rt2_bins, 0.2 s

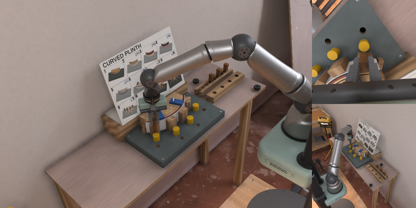R 491 442 984, 0 -1 -100, 58 81 -1, 17. Base. Camera -337 1166 1958, 58 -52 -63, -71 -70 -7

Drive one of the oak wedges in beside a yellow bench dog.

0 128 128 123 128 128 128 252 128 128 128
